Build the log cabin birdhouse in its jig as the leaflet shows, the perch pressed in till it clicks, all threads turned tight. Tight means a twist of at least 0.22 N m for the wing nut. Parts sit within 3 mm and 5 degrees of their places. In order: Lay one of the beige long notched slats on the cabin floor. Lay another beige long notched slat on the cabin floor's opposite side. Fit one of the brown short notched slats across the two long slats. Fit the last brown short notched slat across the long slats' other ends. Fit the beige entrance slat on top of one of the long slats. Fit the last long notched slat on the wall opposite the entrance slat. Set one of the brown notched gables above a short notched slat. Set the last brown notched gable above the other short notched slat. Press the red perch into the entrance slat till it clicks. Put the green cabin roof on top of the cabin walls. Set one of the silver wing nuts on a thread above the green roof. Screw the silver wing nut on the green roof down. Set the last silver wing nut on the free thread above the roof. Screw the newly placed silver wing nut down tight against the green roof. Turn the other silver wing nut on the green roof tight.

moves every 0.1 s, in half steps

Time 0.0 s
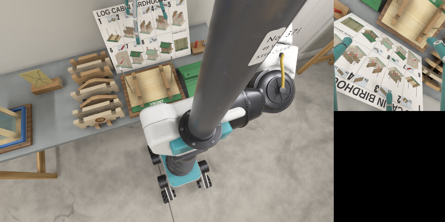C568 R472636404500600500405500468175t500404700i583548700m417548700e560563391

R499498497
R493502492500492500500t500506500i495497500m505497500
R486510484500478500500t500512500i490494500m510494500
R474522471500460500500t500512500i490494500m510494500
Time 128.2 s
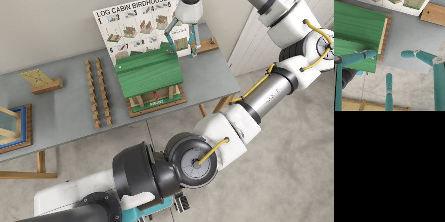C568 R514636368500600500600500500062t500461700i531518700m469518699e584591321

R485498454t500506499
R467496463
R463496476
Rt500498500
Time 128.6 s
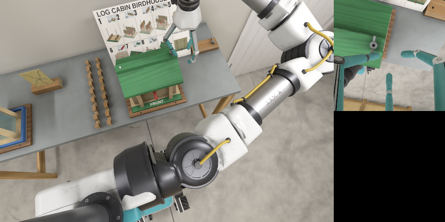C568 R512636363500600500600500500056t500469699i531518700m469518699e584590321

Rt500496501
Rt500494501
Rt500493501
Rt500493501
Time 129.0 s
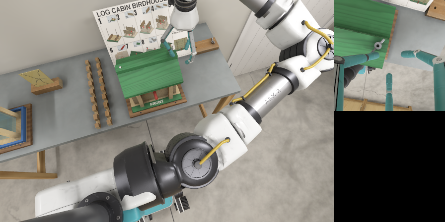C568 R510636362500600500600500500057t500467699i531518700m469518699e584590322

R495498497
R482498500t500494501
R469498504
R462498517t500494500
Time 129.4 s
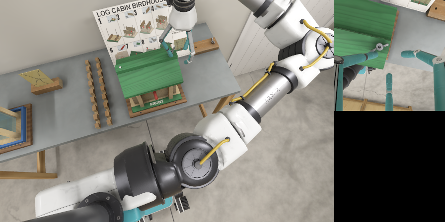C568 R509636362500600500600500500059t500465700i531518700m469518699e582590323

R468498531
R486498540
R505498543t500499500
R522498536t500501500
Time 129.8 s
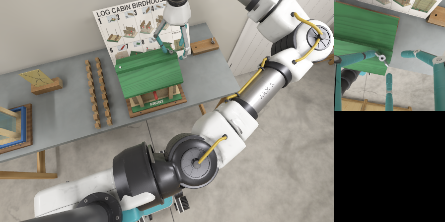C568 R505636367500600500600500500063t500459700i531518700m469518699e579589327

R534498526t500502500
R542498510t500503500
R546498494t500504500
R541498476t500506500
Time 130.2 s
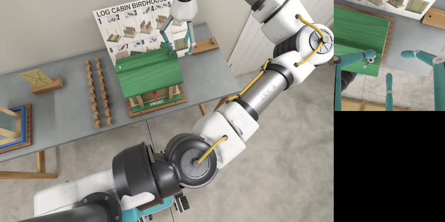C568 R511636372500600500600500500063t500458700i531518700m469518699e581590324

R531498462t500507499
R513498453t500508499
R495498448t500506499e519500476
R476498454
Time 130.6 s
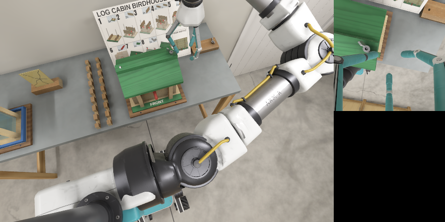C568 R515636367500600500600500500059t500465699i531518700m469518699e585591320

R460496464
R451496482t500498500
R450498501t500496501
R456498520t500495501
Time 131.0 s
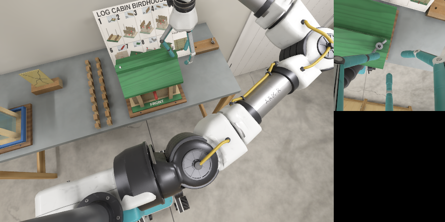C568 R509636362500600500600500500056t500469698i531518700m469518699e583589322

R467498533t500494501
R485498542t500494501
R503498542t500494501
R521498533
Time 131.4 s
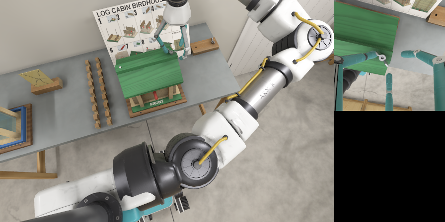C568 R505636368500600500600500500061t500462700i531518700m469518699e579588327

R531498523
R528494512
R516486504t500503499
R506472501t500506499
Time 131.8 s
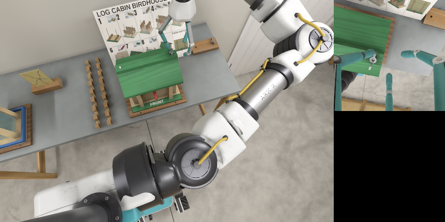C568 R509636371500600500600500500064t500457700i531518700m469518699e580589325

R501458498t500508499
R499462497t500509499
Rt500508499
Rt500501500
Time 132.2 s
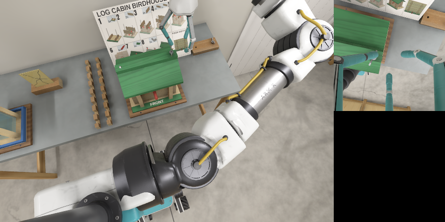C568 R510631372500600500600500500059t500465699i531518700m469518699e579588326

Rt500498500
hold
hold
R511496513500498500500t500506500i495497500m505498500
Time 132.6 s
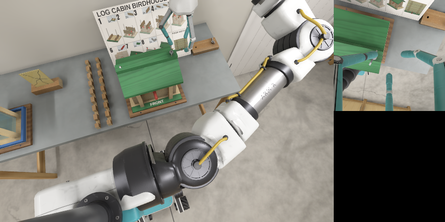C568 R509631372500600500600500500060t500464699i531518700m469518699e579587326

R528500533500494500500t500512500i490494500m510495500
R551522558500492500500t500512500i490494500m510494500
R568550578500490500500t500507499i490494498m510494498
R579574590502488501500t500501500i499500500m501499500e516522486
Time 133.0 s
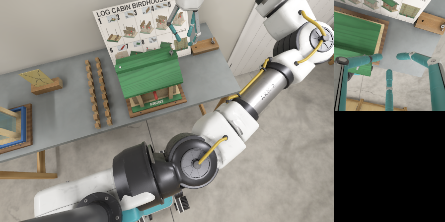C568 R516634380500600499600500504035t500476699i521512699m479512699e580589325

R584586595502486501500t500504499i495497499m505498499
R586592596503486499500t500513496i485491495m515492495
R585594598503486499500t500502500i497498500m503498500
R587596598503486499500t500495502i505503502m495503502
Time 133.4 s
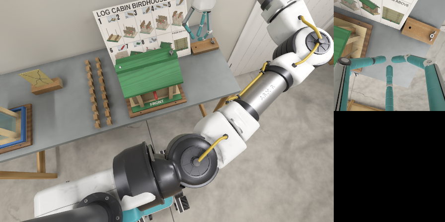C568 R530649396499600499599501512012t500485696i510505696m490506696e581593325

R587594598503484499500
R587594598503484499500
R585594598503486499500
R585594598503486499500
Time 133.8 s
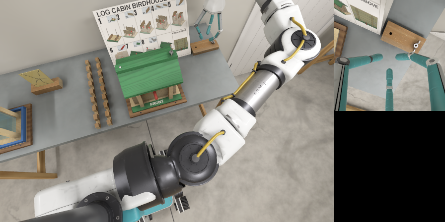C568 R544665412499600499598501520034t500476700i520511700m480512699e577597330

R582592594504486497500
R568582578504488497500
R549568557
R528542533504496500500
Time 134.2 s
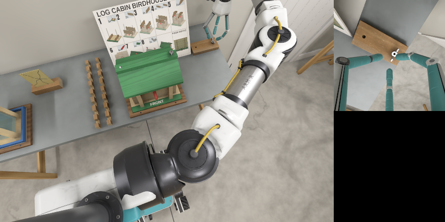C568 R557679426500600499596501526034t500476700i520511700m480512700e568601338

hold
R501504503503498499500
hold
hold
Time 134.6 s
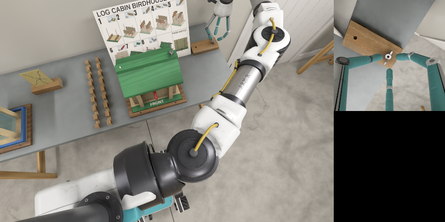C568 R558682429500600500596500528034t500476700i520511700m480512700e567603339

hold
R496514494
R495532493
R495546493
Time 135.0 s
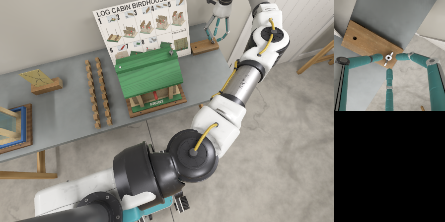C568 R558684428500600500596500528034t500476700i520511700m480512700e567604339

R494546495
R496532495502498501500
hold
hold
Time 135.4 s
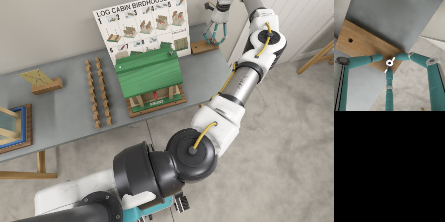C568 R557691428500600500596500528034t500476700i520511700m480512699e567606339

hold
hold
Rt500505500i495498500m504497500
hold
Rt500506500i495497500
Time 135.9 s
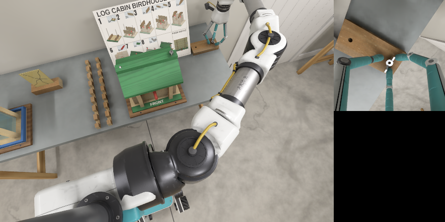C568 R557691428500600501596500529027t500480700i517510700m482510699e567606339

Rt500505500i496497500m504498500
Rt500505500i496497500m504498500
Rt500505500i496497500m504498500
Rt500505500i496497500m504498500
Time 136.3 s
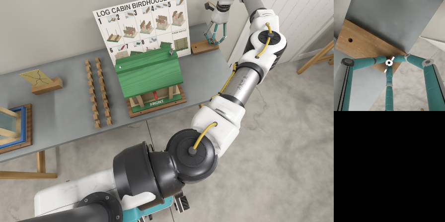C568 R557691428500600501596500529017t500486700i513507700m487508699e567606339

Rt500506500i495497500m504498500
Rt500501500i499500500m504497500
Rm504497500
Rm501498499
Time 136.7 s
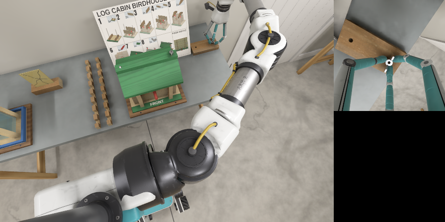C568 R557691428500600501596500529014t500486700i511507700m489507700e567606339

Rt500508497i492495497m506496497
Rt500513496i486491495m511493496
Rt500516495i483489493m516491494
R498482495t500515495m516490493
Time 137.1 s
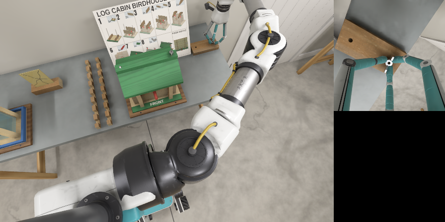C568 R557691428500600500596500529011t500488700i509506699m490507699e567606339

R496454494
R480420483t500512496i488491495m513490494e511464497
R451394464500498500500t500510497i490493496m511492496
R425388441500496500500
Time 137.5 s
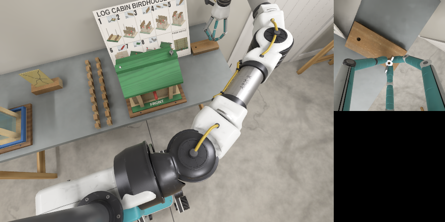C568 R556684427500600501596500529011t500489699i509506699m490508699e569602337

R402396425498494499500
R389406414498494499500t500511496i488492495m512490495
R381414412498494499500t500513496i486491494m514489494
R380416409498494499500t500514495i485490493m516488493
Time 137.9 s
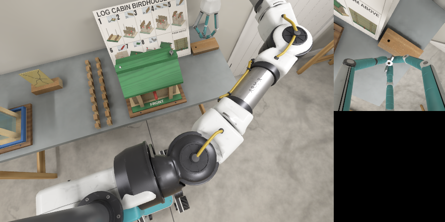C568 R538666414500600501595499532011t500489700i509506699m490507700e575596332

R378418408497494501500
R378416408497494501500
R378418408497494501500i485491494m515489493e486474509
R378416408499494502500e483470511
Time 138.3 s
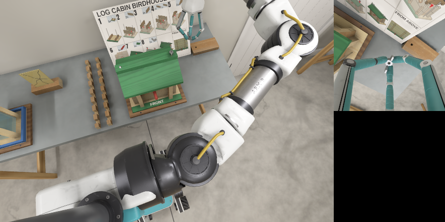C568 R518652400501600501594499535010t500489699i509506699m490507699e574592332

R378418408497494501500
R378420408498494499500
R378424408498494499500t500512496i488492495m513490494
R375434406500492500500t500510497i490493496m510491495
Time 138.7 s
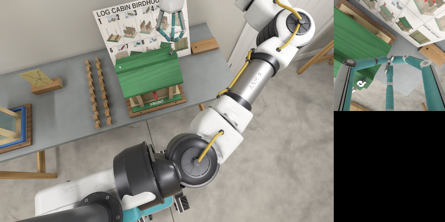C568 R499640386501600501592499538010t500489699i509506699m490507699e569587336

R371450402499492502500e445466532
R367464400497492501500m511491495
R365476399497492501500
R363480398
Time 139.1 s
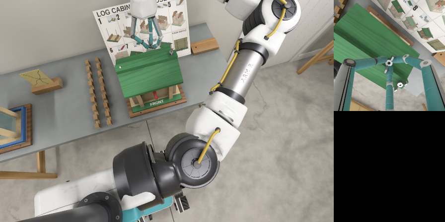C568 R480633372501600500591499542011t500488700i509506699m490507699e558581342

R364482396499494502500
R378488406500494500500
R399494421500494500500e424478526
R428498443
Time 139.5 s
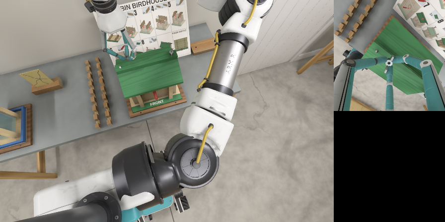C568 R457631355501600501589499546011t500488700i509506699m490507699e542577348

hold
R483498485
hold
hold
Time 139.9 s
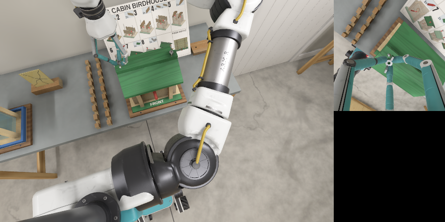C568 R452631352501600500589499546011t500488700i509506699m490507699e538575350

hold
R496500498499500502500
R495502502498500504500
R492506503
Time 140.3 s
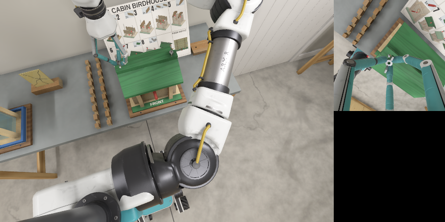C568 R452631352500600500589500546011t500488700i509506699m490507699e538576350

R492508503
R493508501
R494510499
R496512498
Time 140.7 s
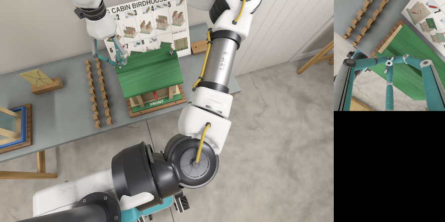C568 R450633353499600499589501546011t500488700i509506699m490507699e538577350

R497514496m511490495
R499514497
R499512497
R499512497
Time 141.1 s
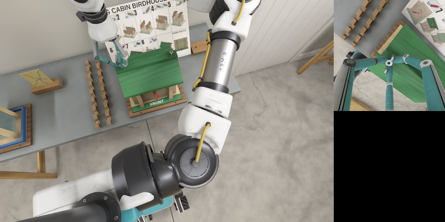C568 R451636353499600499589501546011t500488700i509506699m489507699e538578350

hold
R497504496
hold
hold
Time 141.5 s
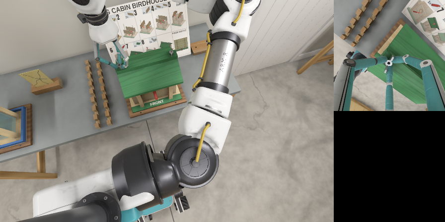C568 R451637352499600499589501546011t500488700i509506699m489507699e538579350

hold
Rt500510497i492494497m510491496
Rt500504499i497497499m504496499
Rt500499500i501500500m499500500
Rt500499500i501500500m499500500
Rt500498500i502501500m499501500
Rt500498500i502501500m498501500
Rt500495500i505502500m496502500
Rt500491500i509505500m490505500
Rt500487500i513507500m487506500
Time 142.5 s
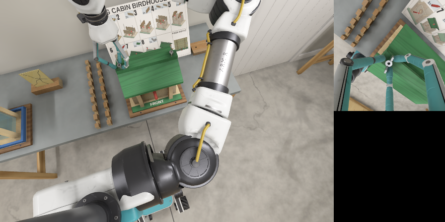C568 R450637353499600499589501546025t500481700i515509700m483510700e538579350

Rt500484500i515508500m486508500
Rt500487500i513507500m490506500
Ri508504500
hold
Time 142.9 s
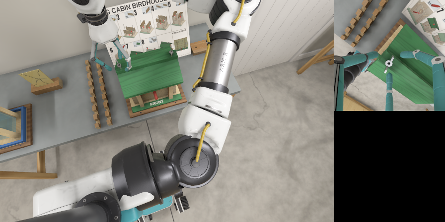C568 R450637352499600499589501546059t500464700i531518700m469518700e538579350

hold
hold
R513494500
R529488508501498498500
R527486521501494498500
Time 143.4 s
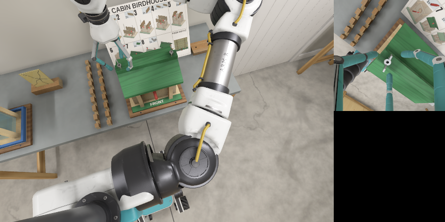C568 R452637353499600499589501546060t500464700i531518700m469519700e540579350

R512490533501488498500
R506494541501482498500
R509498543501480498500
R525498535502478501500
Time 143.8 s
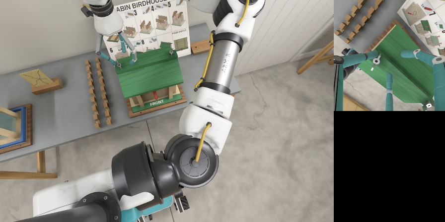C568 R455635359500600499584500554060t500464700i531518700m469519700e541579350

R536498521502478501500
R542498506502478501500t500503499
R539500489501480498500t500505499
R530500473501480498500e534504486
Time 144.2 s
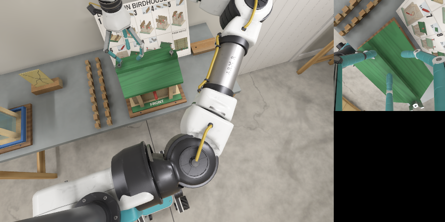C568 R460635362499600500578501562062t500461700i531518700m469519700e546581348

R517498459501478498500t500504499e523500490
R497498453500478500500e507494495
R478498455498478499500e491498504
R461498466498478499500t500498500
